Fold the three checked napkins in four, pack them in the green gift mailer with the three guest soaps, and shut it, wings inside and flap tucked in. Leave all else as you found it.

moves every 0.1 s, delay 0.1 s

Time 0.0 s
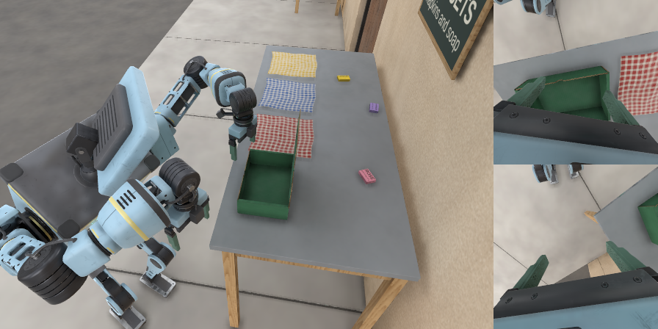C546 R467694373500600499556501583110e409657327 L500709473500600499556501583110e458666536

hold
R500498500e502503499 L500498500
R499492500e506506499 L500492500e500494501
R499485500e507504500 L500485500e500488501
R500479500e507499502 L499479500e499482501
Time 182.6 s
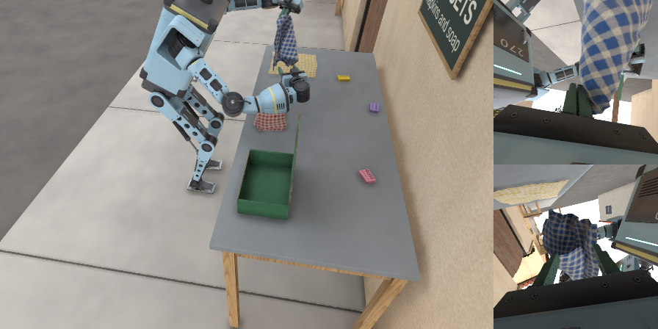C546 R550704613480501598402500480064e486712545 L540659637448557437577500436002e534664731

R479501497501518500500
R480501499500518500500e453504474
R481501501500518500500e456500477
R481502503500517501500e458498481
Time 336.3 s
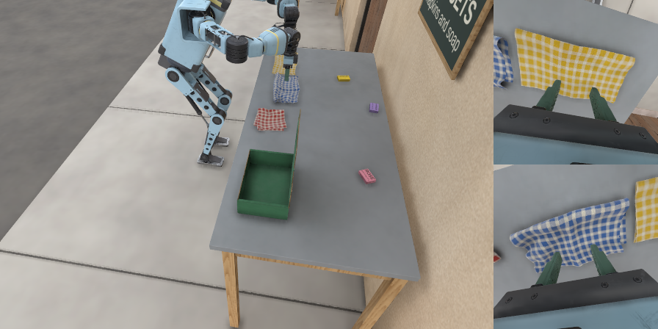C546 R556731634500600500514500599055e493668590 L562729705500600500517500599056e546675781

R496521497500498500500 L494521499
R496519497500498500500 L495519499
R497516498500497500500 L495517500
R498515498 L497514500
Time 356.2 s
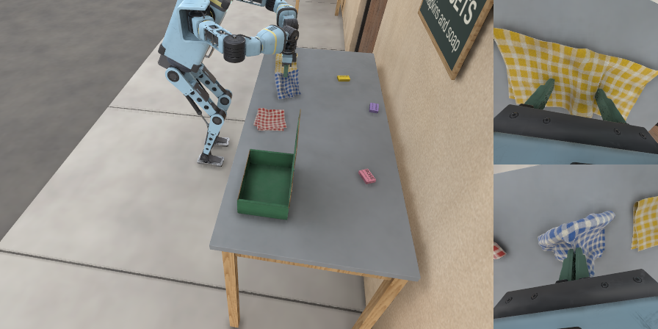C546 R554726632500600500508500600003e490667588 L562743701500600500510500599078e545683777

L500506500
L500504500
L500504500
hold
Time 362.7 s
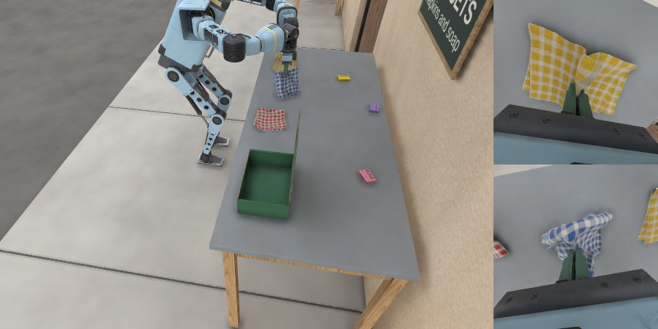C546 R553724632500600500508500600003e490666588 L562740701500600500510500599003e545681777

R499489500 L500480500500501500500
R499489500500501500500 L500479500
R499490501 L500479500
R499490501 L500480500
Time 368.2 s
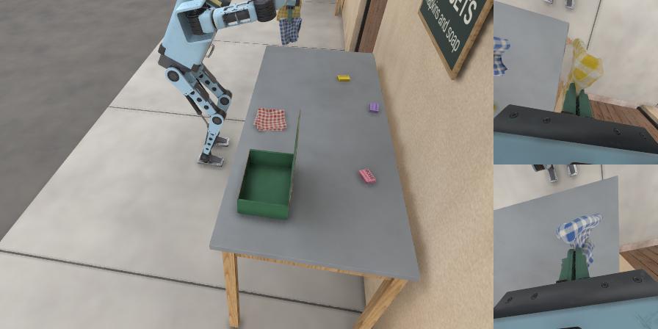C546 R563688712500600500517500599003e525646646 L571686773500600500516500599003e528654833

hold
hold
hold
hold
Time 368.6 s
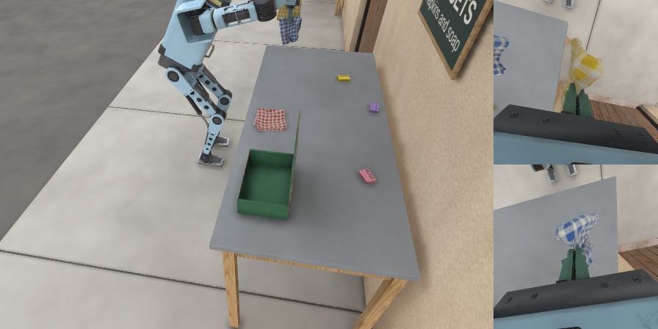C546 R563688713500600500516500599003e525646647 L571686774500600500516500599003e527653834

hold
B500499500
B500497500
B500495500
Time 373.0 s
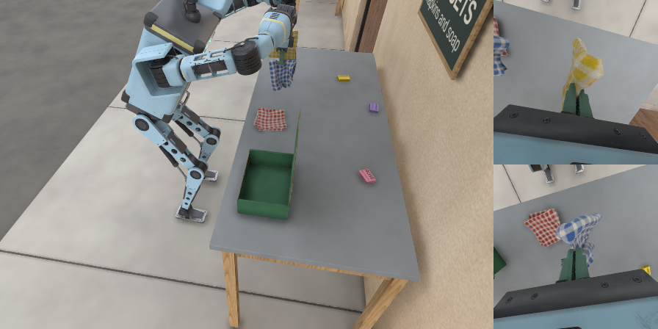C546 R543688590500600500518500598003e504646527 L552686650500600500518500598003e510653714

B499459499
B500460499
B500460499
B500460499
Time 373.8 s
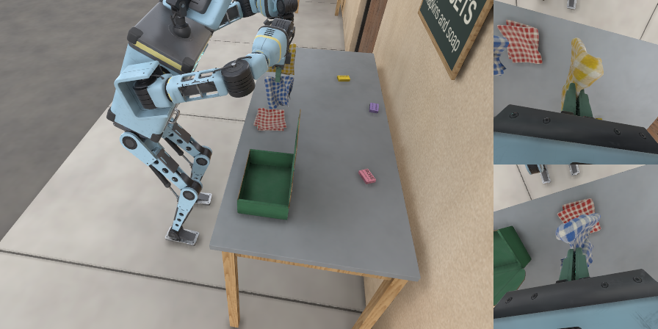C546 R537688554500600500519500598003e497646491 L546686615500600500519500598003e504653678

B500463499
B500463499
B499463499
B499464499
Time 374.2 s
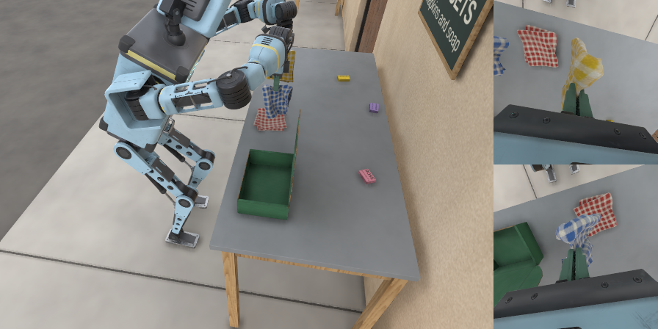C546 R534688537500600500519500598003e494646474 L543686598500600500519500598003e501654661

B500465499
B500466500
B500467500
B500468499
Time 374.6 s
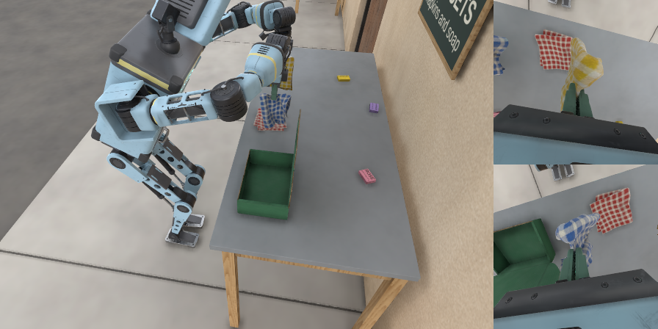C546 R531688522500600500519500598003e491646459 L540686582500600500519500598003e499653646

B499468499
B499469499
B500470499
B500471499
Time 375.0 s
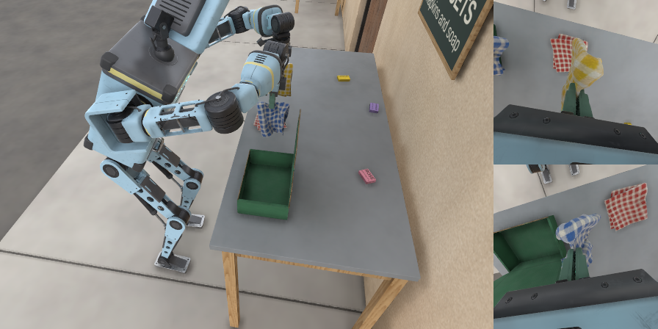C546 R528688507500600500520500598003e488646445 L538686568500600500519500598003e496654631

B500472500
B500474500
B500475500
B500476499
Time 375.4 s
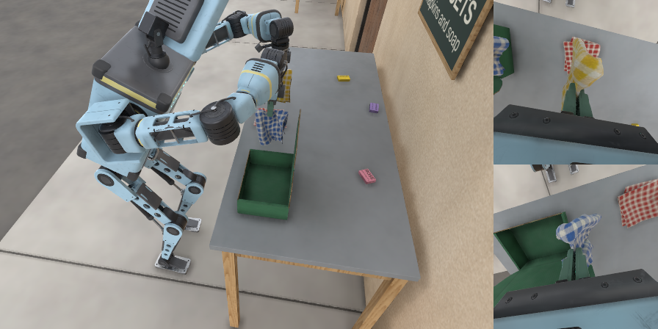C546 R526688495500600500520500598003e486646432 L536686556500600500520500598003e494653619

B499477499
B499478499
B500479500
B500481500
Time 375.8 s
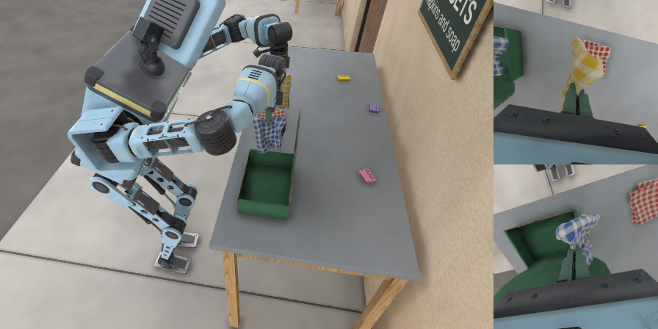C546 R524688485500600500520500598003e483646422 L534686546500600500520500598003e492654609

B500483500
B500484499
B500485500
B500486500
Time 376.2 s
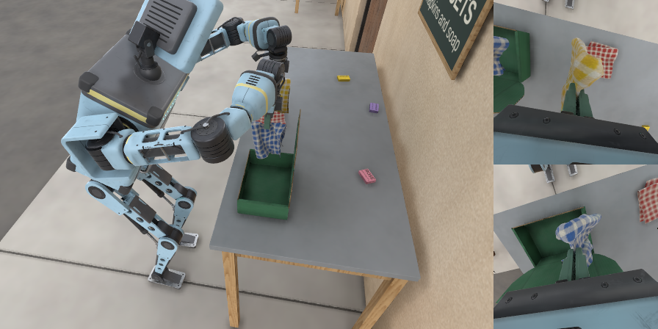C546 R523688478500600500520500598003e482646414 L532686538500600500520500598003e491653601

B500487500
B500489499
B500491500
B500492500
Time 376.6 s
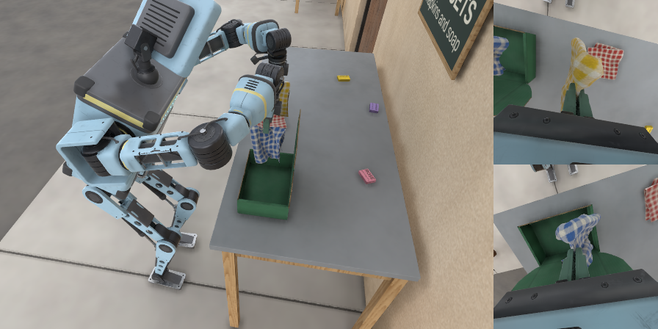C546 R522688472500600500520500598003e481646408 L532686533500600500520500598003e490653595

B500494500
B500495500
B500497500
B500498500
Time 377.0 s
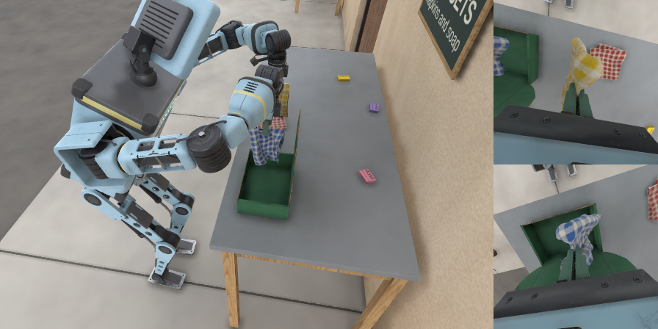C546 R521688470500600500520500598003e480646406 L531686530500600500520500598003e490653592

hold
hold
hold
hold
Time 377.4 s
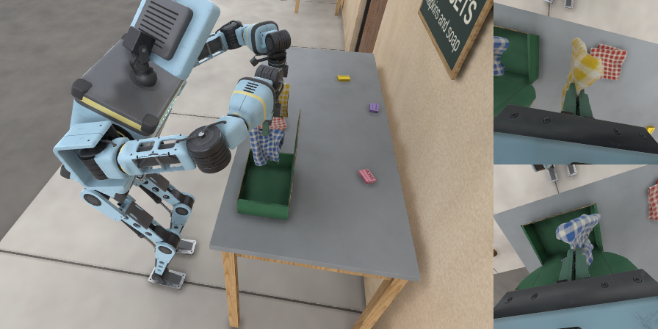C546 R521688469500600500520500598003e480646405 L531686530500600500520500598003e489653592

hold
hold
hold
hold
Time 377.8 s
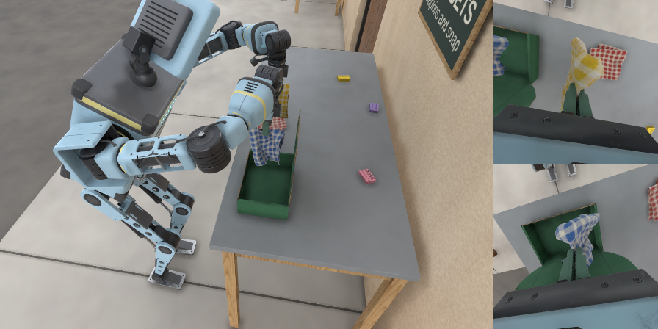C546 R521688469500600500520500598003e480646405 L531686530500600500520500598003e489653592

hold
hold
R499500496
R499500491
R498500484
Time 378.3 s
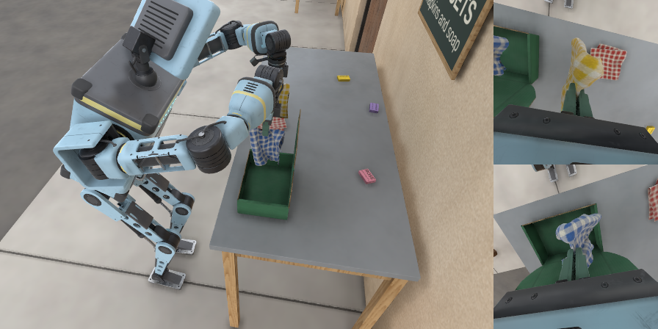C546 R521688469500600500520500598003e480646404 L531686530500600500520500598003e489653592

R497500478
R496500472500499500500
R496501468
R496501468
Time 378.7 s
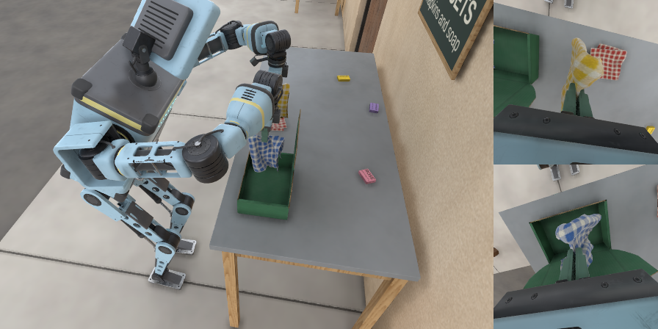C546 R520688459500600500519500598003e478647396 L531686530500600500520500598003e489654592

R496501469e489500473
R496501470
R495501470500499500500
R495502471
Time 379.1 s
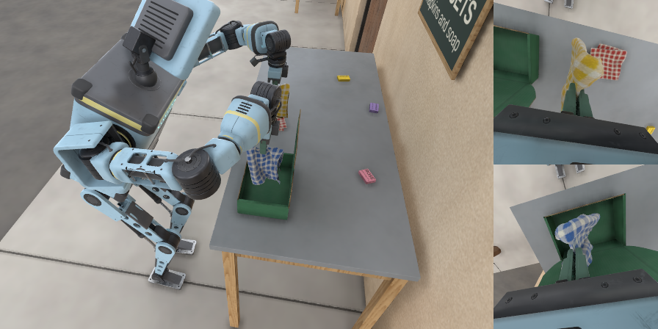C546 R518688445500600500519500598003e474647383 L531686530500600500520500598003e490654592

R496502472
R497502473
R496502473
R496502474500499500500e487500482
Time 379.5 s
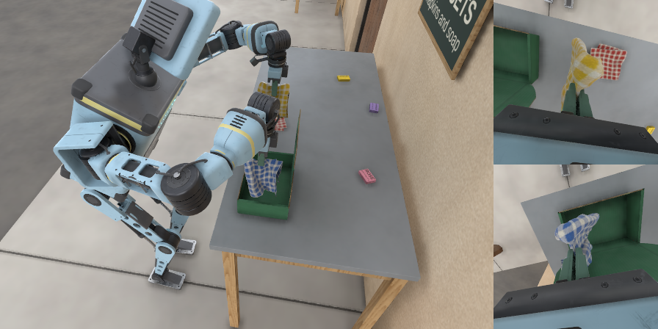C546 R516689433500600500518500598003e469650373 L531686530500600500520500598003e489654592

R496502474
R496503473
R495505472
R495507472
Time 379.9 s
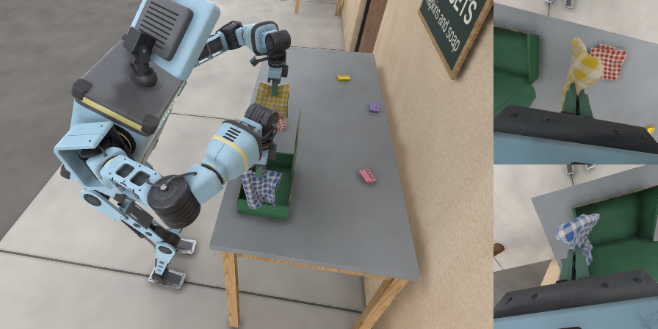C546 R514690421500600501517499598003e463651365 L531686530500600500520500598003e490654592

R496508472
R496509473
R496510475
R497510479
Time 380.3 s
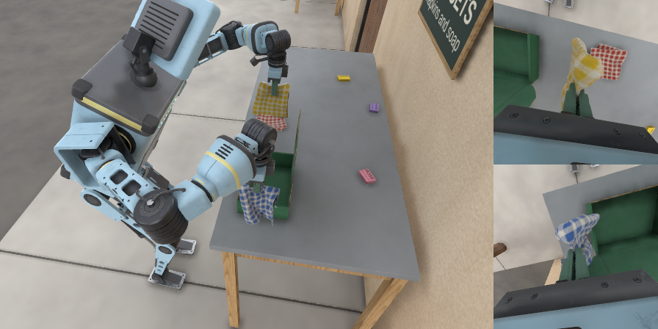C546 R512694408500600501517499598003e456654357 L531686530500600500520500598003e490654592

R497511482e490504491
R498512487e493502494
R499511492
R499512496
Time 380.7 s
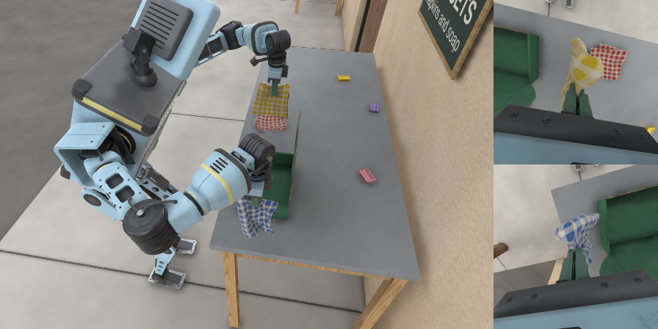C546 R511699400500600500517500598003e452656353 L531686530500600500520500598003e490654592

R500514499
R500516500
R500517500
R500517500
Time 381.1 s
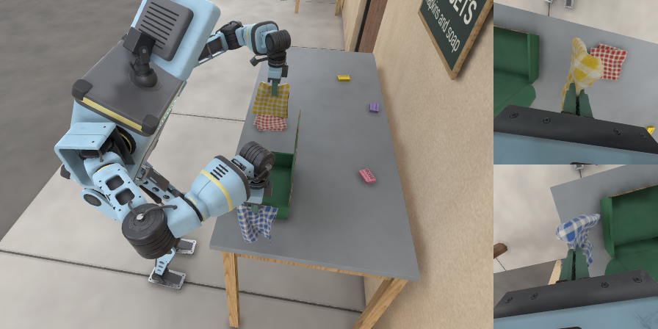C546 R511705400500600500517500599003e451659352 L531686530500600500520500598003e490654592

R500515500
R500513500
R501511501499500500500
R501509504498500500500
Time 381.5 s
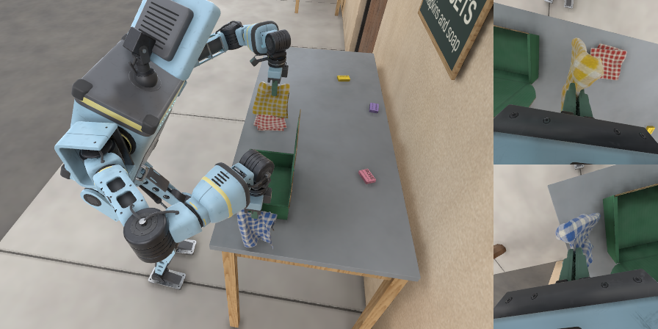C546 R511712399500600500517500599003e451662352 L531686530500600500520500598003e490654592

R501508508498500500500
R502506512498500501500
R503505515497500501500
R503505518497500500500
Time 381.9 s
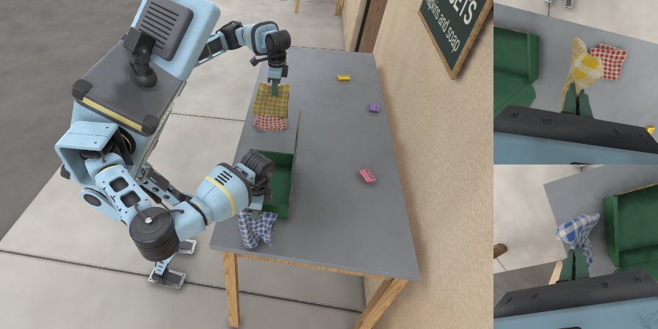C546 R511715403499600497517503598003e454664354 L531686530500600500520500598003e490654592

R503505519498500500500e514497513
R504505519498500500500
R504504519498500500500
R503505517497500501500
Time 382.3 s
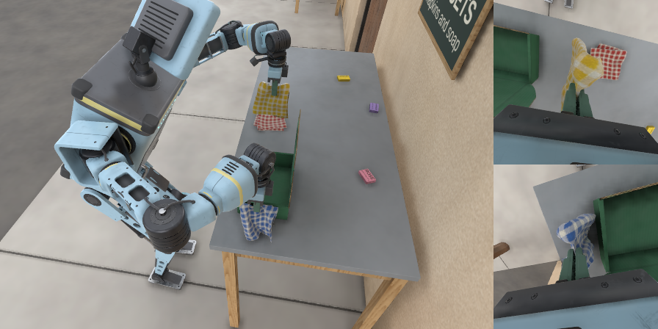C546 R513717411499600493517507598003e460663359 L531686530500600500520500598003e490653592

R503505515496500501500
R502505515496500501500
R502505514496500501500
R502505514495500501500
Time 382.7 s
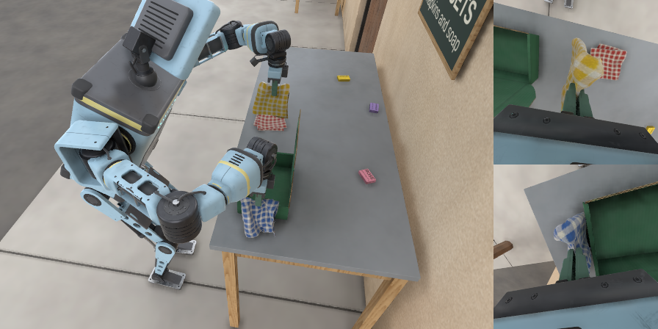C546 R514720418498599488517512598003e465664366 L531686530500600500520500598003e490654592

R503505513495500501500
R503505513495500501500
R502505513495500501500
R502504512496500500500
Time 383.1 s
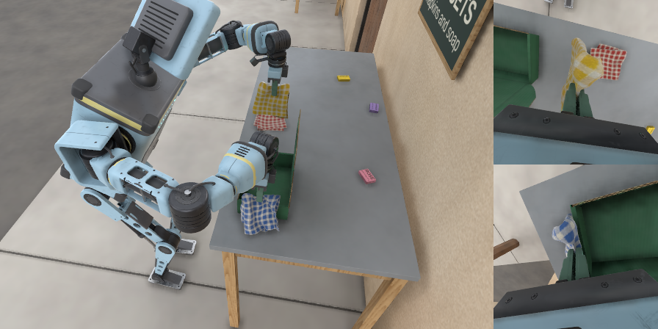C546 R515722424496598480517520597003e471664373 L531686530500600500520500598003e490654592

R502503510497500500500
R501503507497500500500
R501502504
hold
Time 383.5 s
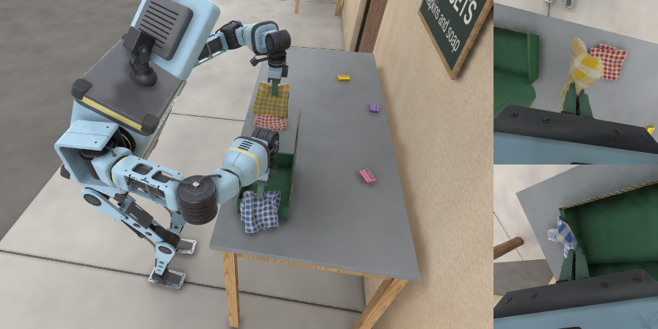C546 R516724428496597475517525595003e474664379 L531686530500600500520500598003e490654592

R500500501
hold
hold
hold
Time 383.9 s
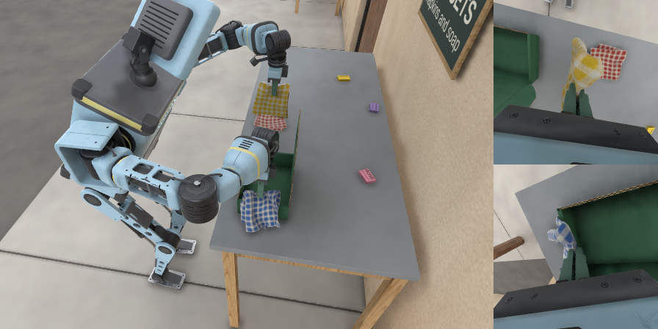C546 R516724429496597475517526595003e475664380 L531686530500600500520500598003e490654592

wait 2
R500500501499500501500
R501500504
R502501508498500500500
R502501510497500500500e506497513
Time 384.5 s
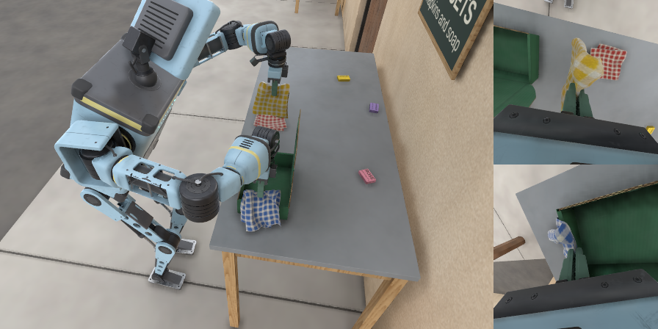C546 R516724430495596474517526595003e475664381 L531686530500600500520500598003e490654592

R502503512497500501500e508498517
R503504515496500501500e508500519
R503505515496500501500e508503520
R503504515496500500500e507501520
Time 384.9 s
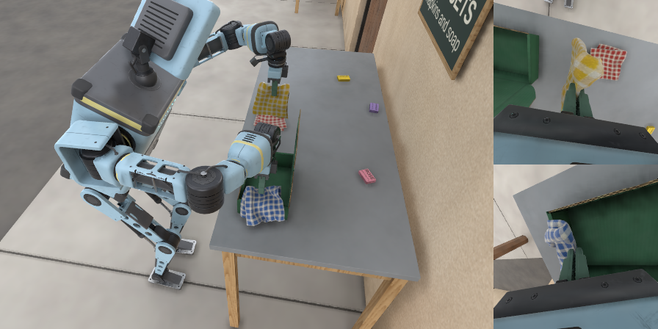C546 R517725435494595469516531594003e478664388 L531686530500600500520500598003e490654592

R503507515497500500500
R503508516497500501500
R503509516
R503510517498500500500
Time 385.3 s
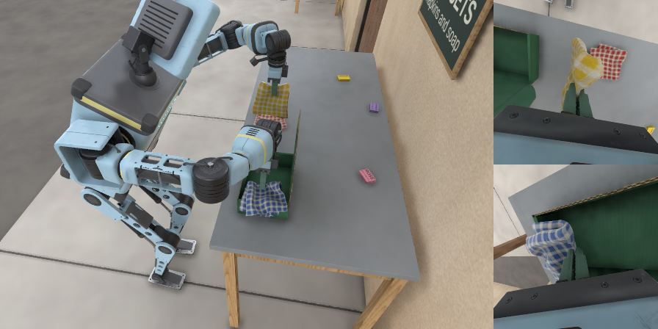C546 R519728442493593464516537592003e481666397 L531686530500600500520500598003e489653592

R503512517498500500500
R503513516498500500500
R503512513498500500500
R502511512
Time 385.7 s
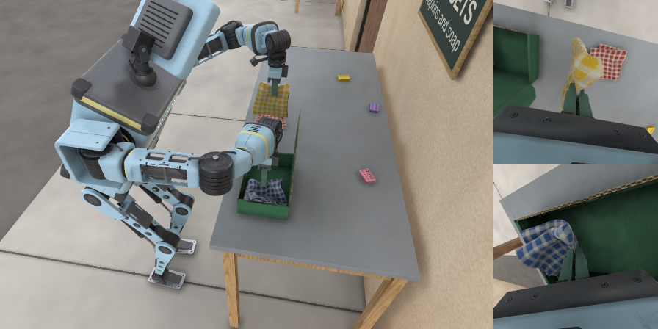C546 R520733449493592461516539591003e483669406 L531686530500600500520500598003e489653592

R501510511
R502509509
R502508509
R501508508
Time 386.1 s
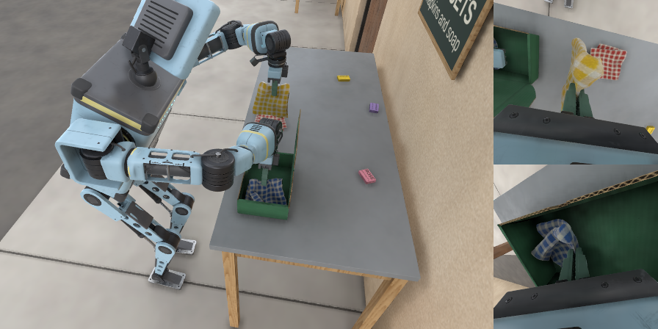C546 R521737454493592460516540590003e484672412 L531686530500600500520500598003e489653592

R501508507
R502507507
R501506505
R500505504
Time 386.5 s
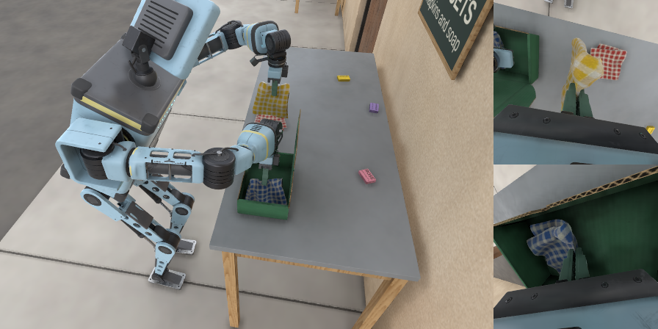C546 R522741457493592460516540590003e484674416 L531686530500600500520500598003e489653592

R500504502
hold
hold
R501500500
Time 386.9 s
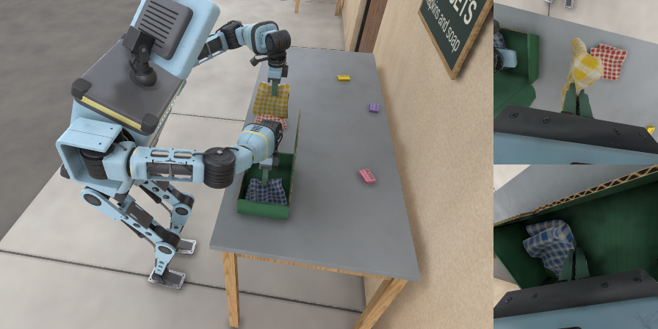C546 R521742459493592460516540590003e484676417 L531686530500600500520500598003e489653592

hold
R500500500
R499500500500500500506
hold
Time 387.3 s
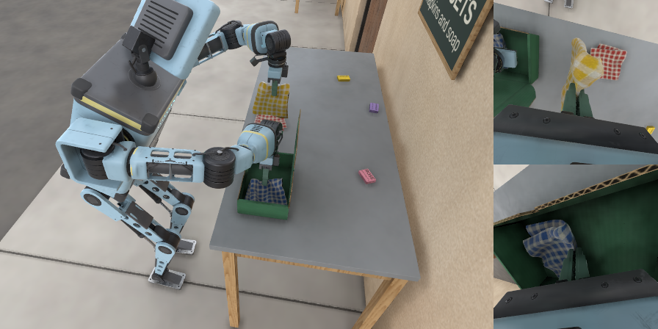C546 R522742459493592460516540590003e484676418 L531686530500600500520500598003e489653592

R500500500499500500506
hold
R500500500500500500507
R500499500
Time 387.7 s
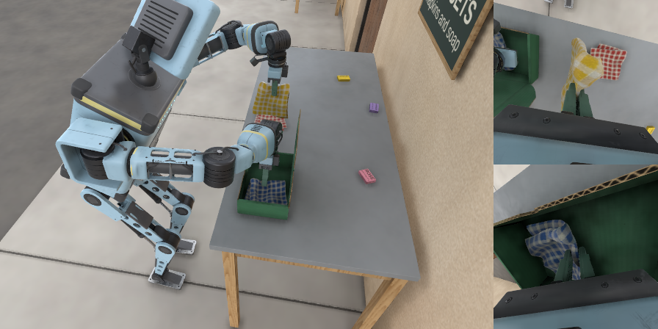C546 R522742459493591460516541590020e484676418 L531686530500600500520500598003e489653592

hold
R501498502
R501496504
R501493507e501493507
